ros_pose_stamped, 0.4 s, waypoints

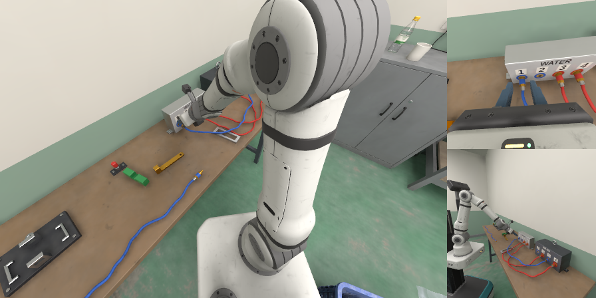R 544 242 97, 54 51 -67, 68 -73 0, 37. Base. Camera -2 140 561, 61 -8 -79, -13 -99 0
pose: {position: {x: 0.5444, y: 0.2416, z: 0.0973}, orientation: {x: -0.849, y: -0.335, z: -0.379, w: 0.149}}
gripper: {position: 0.0365}
base: {forward: 0.0000, left: 0.0000, turn_left: 0.000}

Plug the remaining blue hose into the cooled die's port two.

pose: {position: {x: 0.4644, y: 0.2395, z: 0.1129}, orientation: {x: -0.922, y: -0.110, z: -0.356, w: 0.106}}
base: {forward: -0.0002, left: 0.0000, turn_left: 0.000}
